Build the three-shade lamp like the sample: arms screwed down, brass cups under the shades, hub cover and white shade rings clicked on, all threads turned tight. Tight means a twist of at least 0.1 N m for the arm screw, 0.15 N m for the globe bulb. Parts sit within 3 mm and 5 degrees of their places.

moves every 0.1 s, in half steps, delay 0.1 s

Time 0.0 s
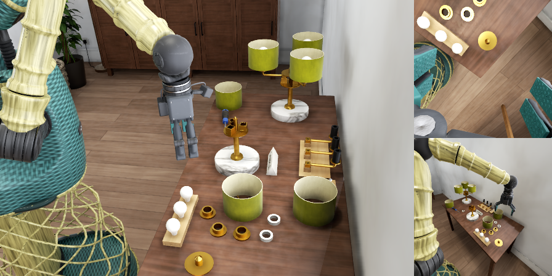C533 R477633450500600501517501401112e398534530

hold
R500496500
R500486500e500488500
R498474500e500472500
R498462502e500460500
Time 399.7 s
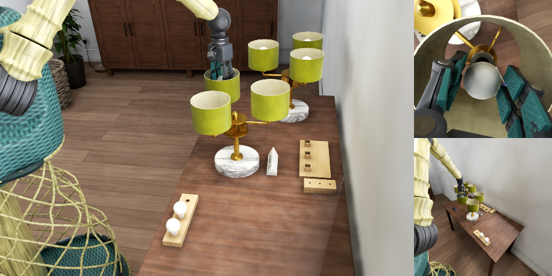C533 R504658598500600501431499573051e421520565

R500500500500428500500e532488452
R498500500500400500500
R500500500500388500500
R498500500500386500500e550498424
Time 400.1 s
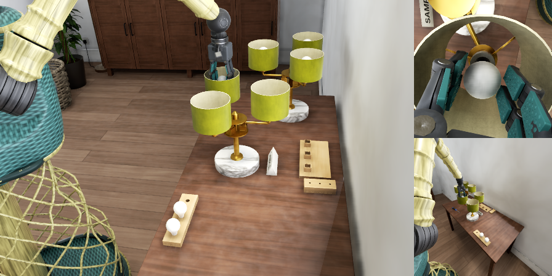C533 R504658598500600500405500530051e427518556

R498498502500384500500
R500498500500384502500
R500500500500384502500e552514424
R500500500500386500500
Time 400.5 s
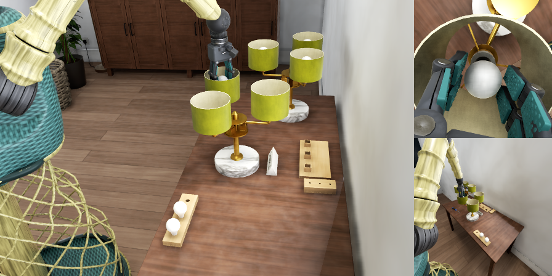C533 R504657598500600500415500447051e437519540

R500500500500386500500
R498500500500384502500e552528428
R498500502500384502500
R500500500502386500500e548536432
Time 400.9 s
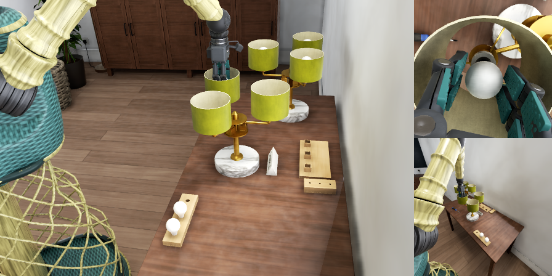C533 R504657598500600500486500401051e447523525

R500500500502386500500
R498498500500384500500
R498500500500384500500e540544444
R500500502500386500500
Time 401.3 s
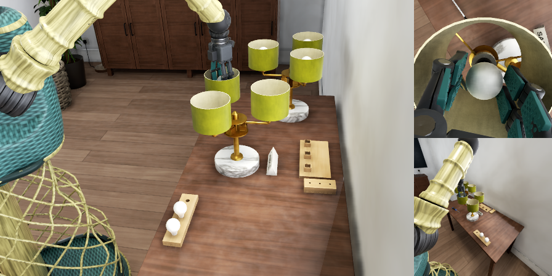C533 R505657597500600500566500425051e457531511

R500500500500386500500e536548452
R500498500500384500500
R498500500500386502500
R498500502500388502500e526544464
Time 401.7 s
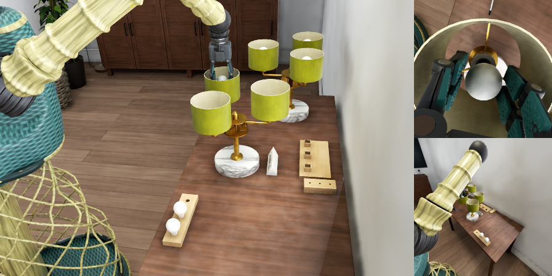C533 R505657597500600500600500501051e464541500

R500500502502390500500
R500500500502390500500e522540470
R498500500500392500500
R498500500500394500500e516536478
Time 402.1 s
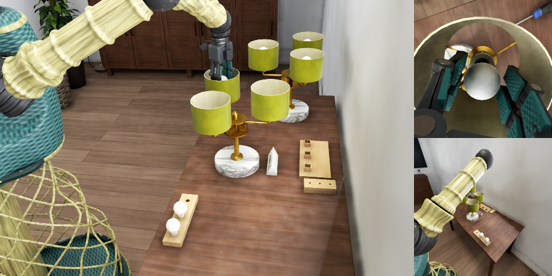C533 R505657597500600500566500575051e469550493

R498500500500394500500
R500500500502394500500e514536478
R500500500502396500500
R500500500500396500500e514534484
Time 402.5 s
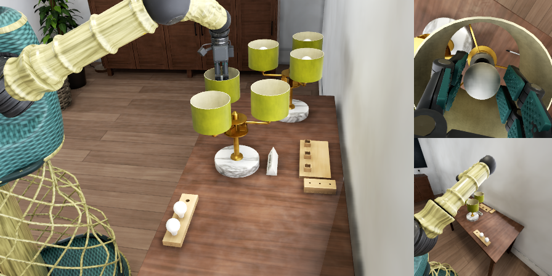C533 R505657597500600500493500600051e472557489

R500500500500402500500
R500500502500422500500
R498500502500444500489
R498500502500472500500
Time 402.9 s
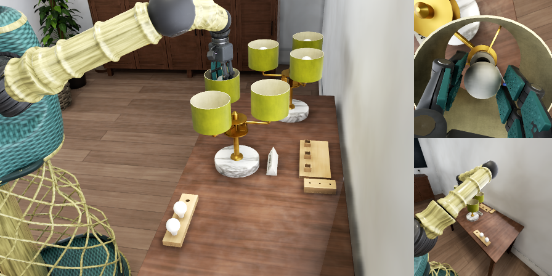C533 R505657597500600500430500572051e475563486

hold
hold
R498500502500504500500e502508496
R498500502500522500497
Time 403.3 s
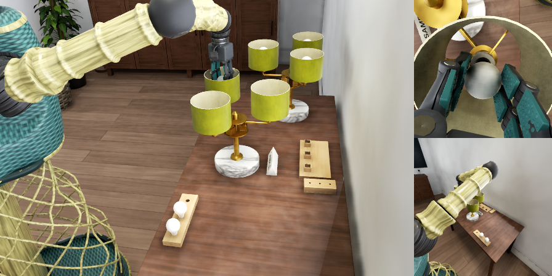C533 R505657597500600500422500562042e475563486

R498500502500546500500
R498500502500574500500
R498500502500596500500e490474510
R498500502500604500500
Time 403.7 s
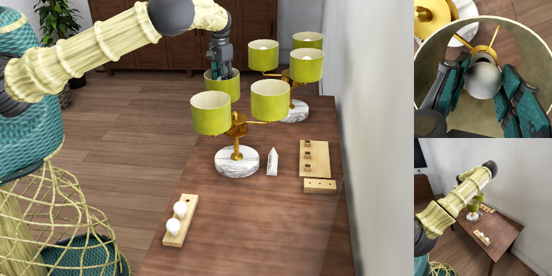C533 R505657597500600500446500584042e474561487

R498500502500606500500e488470514
R498500502500606500500
R498500502500606500500e486468520
R498500502498606500500
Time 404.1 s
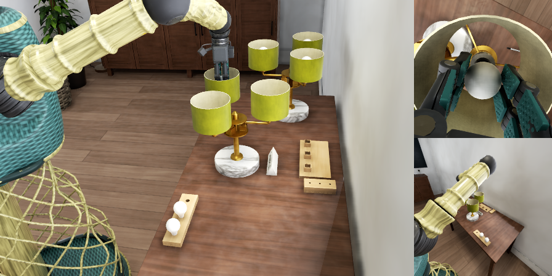C533 R505657597500600501521499598042e471555490

R498500502498608500500e484464526
R498500504498610500500
R498500504500612500500e480462530
R498500504500610500500
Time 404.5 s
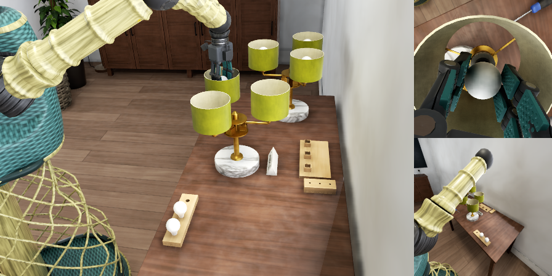C533 R505657597500600500585500552042e468547495

R498500502500612500500
R496500502498616500500e472458542
R496500504498616502500
R498500504500616500500
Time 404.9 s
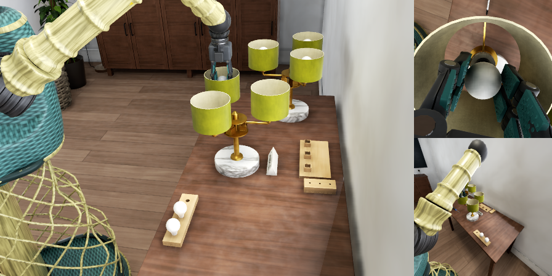C533 R505657597500600500596500471042e462538503

R498500504500616500500e462456554
R496502504500616500500
R498502502498616500500e458462562
R498502502498616500500
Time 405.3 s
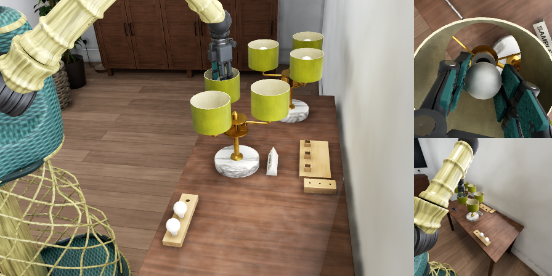C533 R505657597500600501540501408042e455529514

R498502502498616500500
R498502502498616500500e454472570
R498502502498616500500
R498502502498614500500
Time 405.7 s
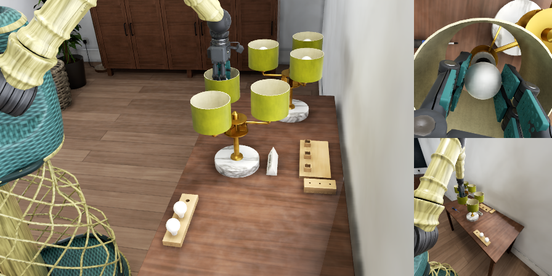C533 R505658597500600501456500410042e445522528

R498502502498616500500e450486576
R498502502498616500500
R498502502498614500500
R498502502498616500500e450502576
